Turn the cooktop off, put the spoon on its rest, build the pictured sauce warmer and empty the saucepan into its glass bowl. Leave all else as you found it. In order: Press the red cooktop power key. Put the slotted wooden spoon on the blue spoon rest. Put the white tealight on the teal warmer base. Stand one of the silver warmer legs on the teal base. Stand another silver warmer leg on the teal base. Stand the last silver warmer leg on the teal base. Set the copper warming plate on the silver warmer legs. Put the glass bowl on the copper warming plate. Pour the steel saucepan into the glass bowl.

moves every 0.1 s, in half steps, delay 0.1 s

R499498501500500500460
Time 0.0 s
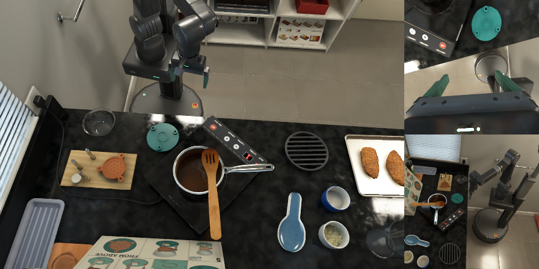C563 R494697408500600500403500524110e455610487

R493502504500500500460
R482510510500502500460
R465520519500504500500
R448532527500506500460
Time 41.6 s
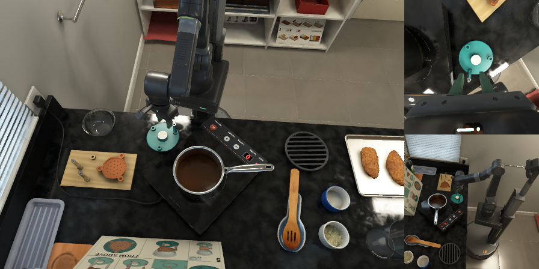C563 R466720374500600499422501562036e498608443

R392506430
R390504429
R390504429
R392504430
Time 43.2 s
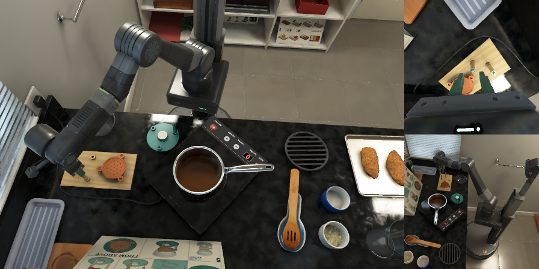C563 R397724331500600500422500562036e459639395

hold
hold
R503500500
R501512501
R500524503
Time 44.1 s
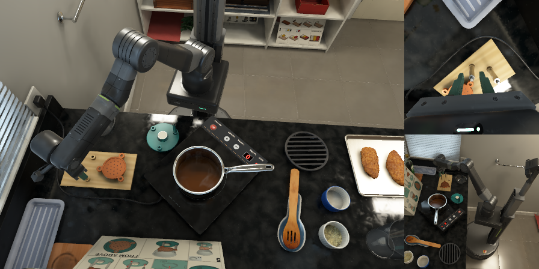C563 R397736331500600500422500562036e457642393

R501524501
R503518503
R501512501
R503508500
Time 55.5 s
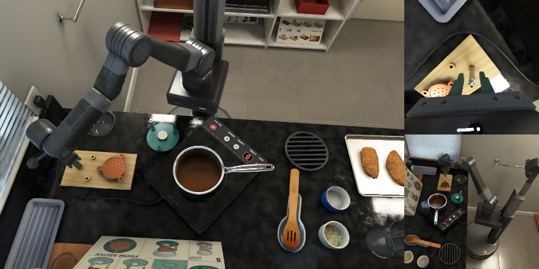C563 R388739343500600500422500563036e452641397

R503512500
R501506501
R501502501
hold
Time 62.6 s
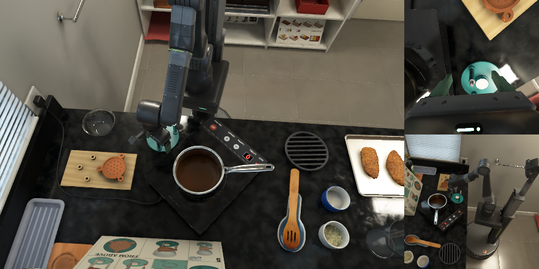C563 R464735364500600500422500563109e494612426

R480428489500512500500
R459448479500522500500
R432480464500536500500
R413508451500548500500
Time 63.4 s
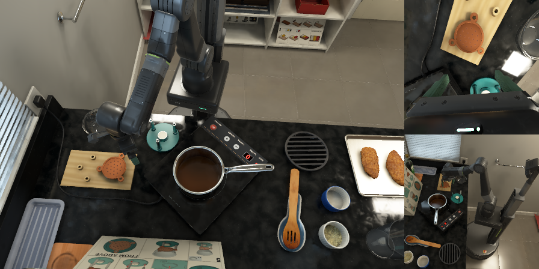C563 R435726349501600501464500593110e480620411

R443516470499532501500
R459514479499524501500
R472510486499516501500
R482510490499510501500
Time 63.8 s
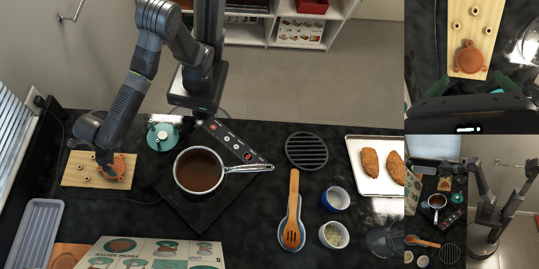C563 R423730343501600500487500599110e473626405

R490508496499506501500
R496506499500504500500
R500504500
hold
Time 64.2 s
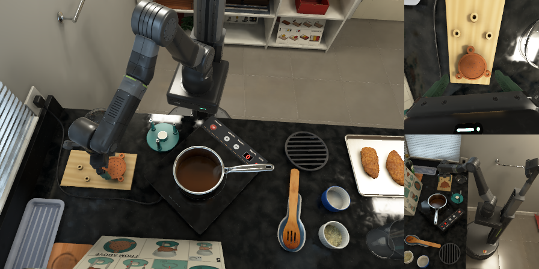C563 R421732341501600500491500600110e472627403

R501498501
hold
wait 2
R503510503
R501526504500498503500
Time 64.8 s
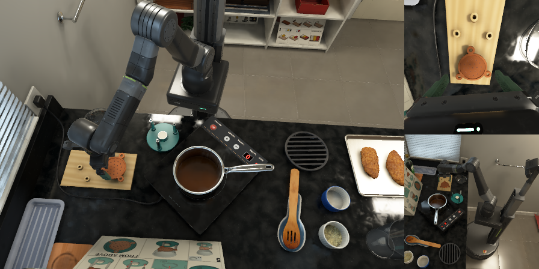C563 R421733341501600500491500600110e472628403

R501540504
R503546506
R503544503
R501536501
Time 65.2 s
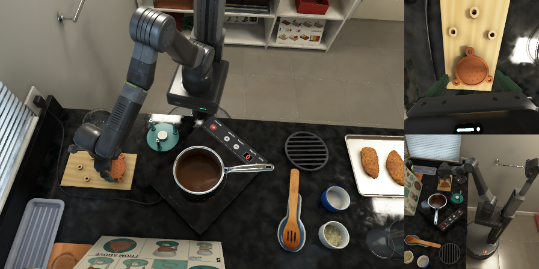C563 R421743342500600500490500600110e470630400

R501524501
R501516504
R501512501
R501508501
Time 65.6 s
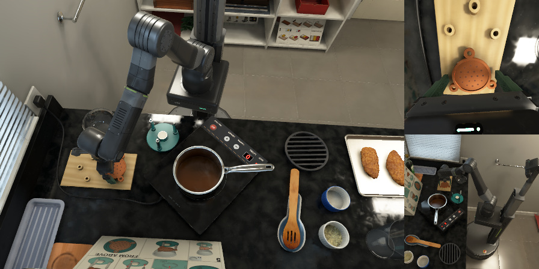C563 R421747342500600500490500600110e469632398

R501504501
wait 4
R501498501500500500460
R501498501500500500460
R501498501500500500460
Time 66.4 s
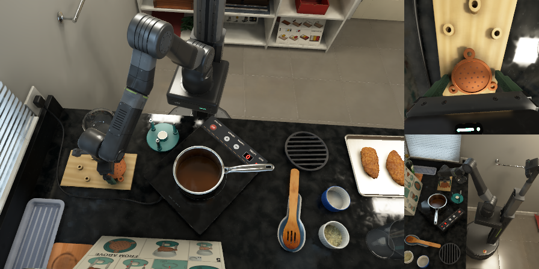C563 R421748342500600500490500600109e469632397

R501498501499500501460
R501498501499500501490
R501498501500500500490
R501496501500500500490
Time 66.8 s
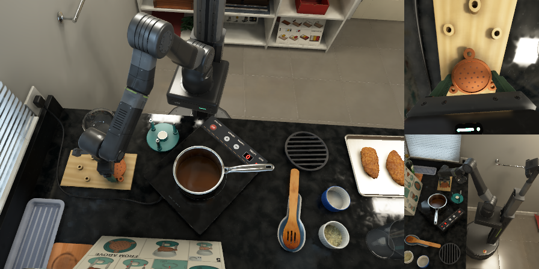C563 R421748342500600500490500600092e469632397

R501484501
R503464503
R511438508500504500500
R524420518500510500500
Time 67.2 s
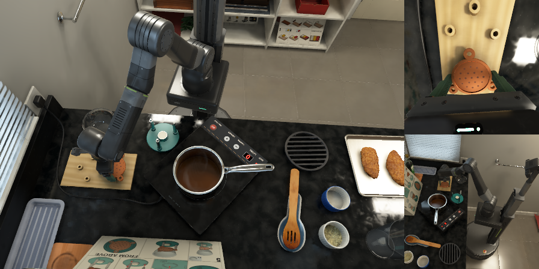C563 R421743342500600500491500600092e471629401

R549422539500522500500
R571436559500536500500
R586448570500544500500
R591454575500546500500
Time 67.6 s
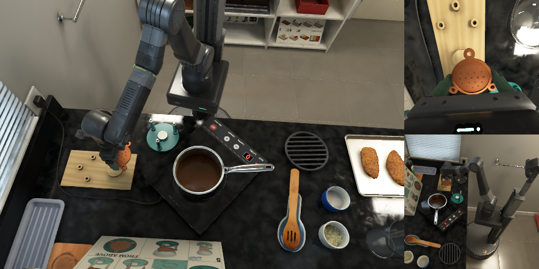C563 R433728352499600500512500599092e482618416

R593458577500546500500
R591460575500546500500
R583464567501540499500
R569470556501534499500
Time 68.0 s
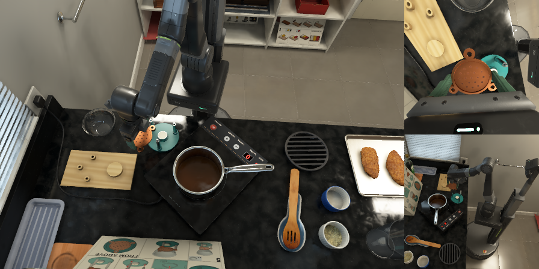C563 R453720368499600500545501590092e494610436

R551480542500526500500
R539488532500520500500
R527494524501514499500
R520498517500510497500
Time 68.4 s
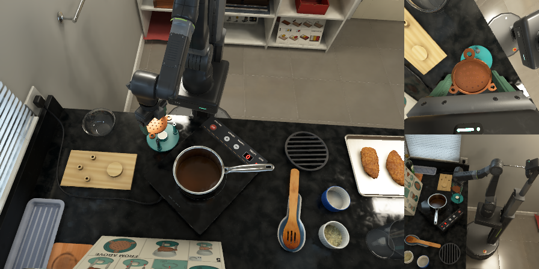C563 R464716376499600500560501580092e498608447

R513502510499506499500
R506506506
hold
hold
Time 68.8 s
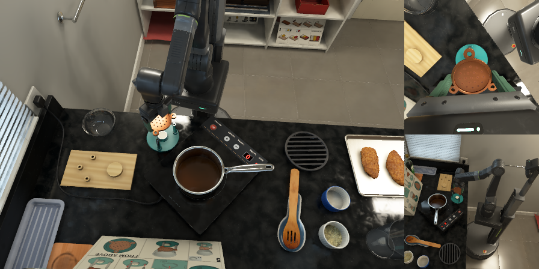C563 R466718378500600500563500577092e499608448

hold
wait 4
R501510501500502500500
R500524500
R500536500
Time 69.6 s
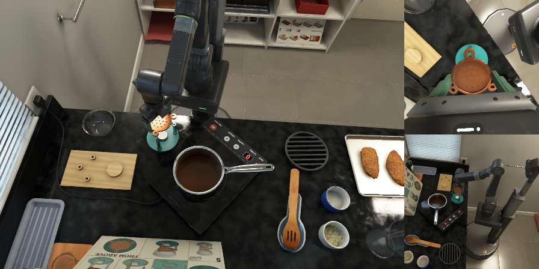C563 R466719378500600500564500577092e498608446

R499540501
R499536501
R500526500
R501518501
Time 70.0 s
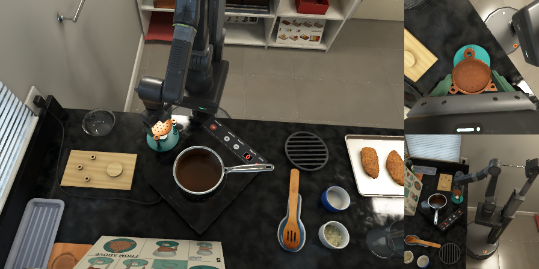C563 R466728378500600500564500577092e497609440

R500514503
R500512503
R501508501
hold
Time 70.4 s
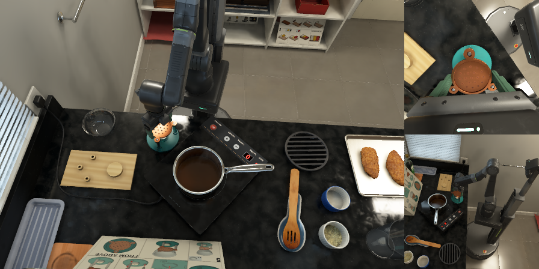C563 R466732378500600500564500577092e496609438

R500500500
hold
hold
R500498500500500500500
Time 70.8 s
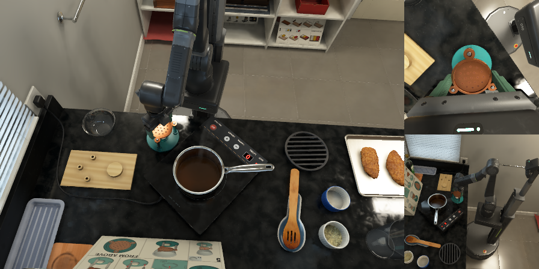C563 R466732378500600500564500577092e496609437

hold
hold
hold
R501500501500500500518
hold
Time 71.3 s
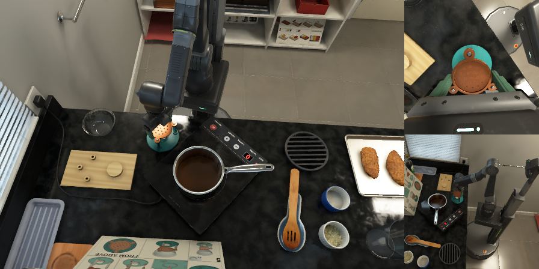C563 R466732378500600500564500577092e496609437

hold
hold
R500498503
R499486501
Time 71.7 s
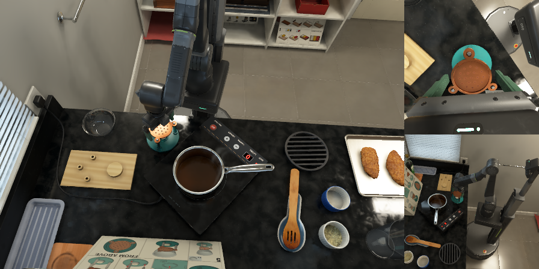C563 R466732378500600500564500577110e496609437

R499472501
R494450500
R484430499
R458440498504500499500
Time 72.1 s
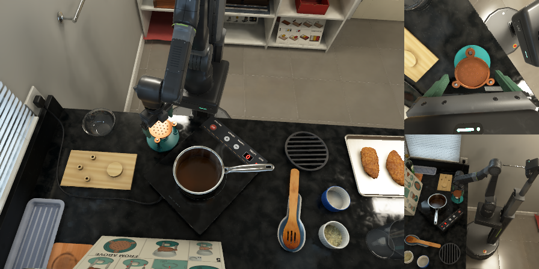C563 R464721378500600500564500577110e498608444

R426464495507498496500
R397490491508496494500
R380506491508494494500
R374514492508494494500
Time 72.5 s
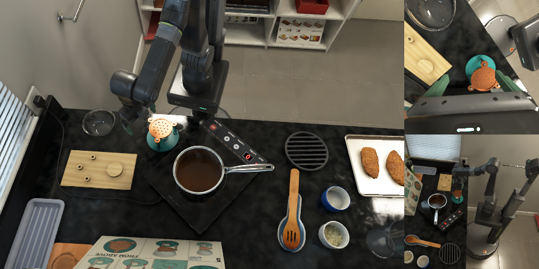C563 R443717376504600506562493579110e489610435

R371514492508494494500
R371514492507494496500
R373514493508496497500
R385512494508496497500
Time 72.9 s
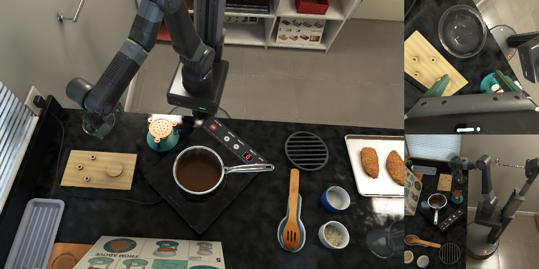C563 R415720374509599512558485580110e472618421

R402512494507496496500
R424510495506496497500
R443508498
R462506499501498501500
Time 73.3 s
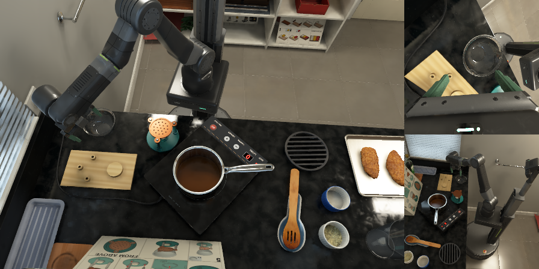C563 R397723373511598516555480581110e459627413

R476506499503498500500
R484508499
R492508500
hold
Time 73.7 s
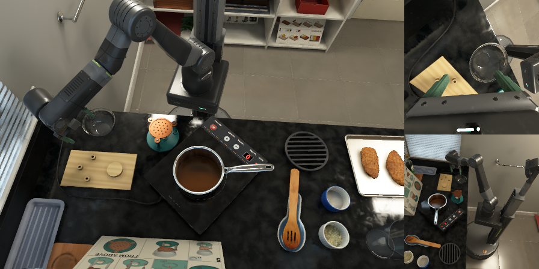C563 R392725373512598518555479581110e455630411

hold
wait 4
R504498501
hold
hold
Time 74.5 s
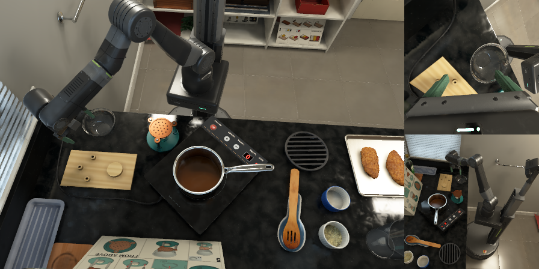C563 R393725373511598518555479581110e455630411

hold
R503510506500500500460
R503526508500500500460
R504542513500500500460
R506552514500500500460
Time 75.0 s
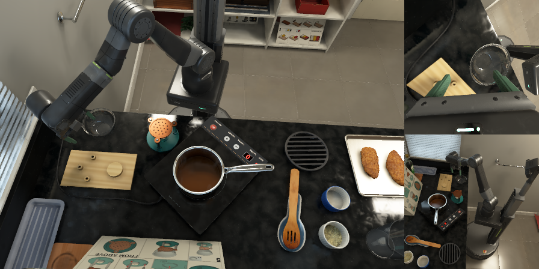C563 R393731374512598518555479581080e454631411

R507548513500500500460
R506538508500500500466
R506526506
R506520506
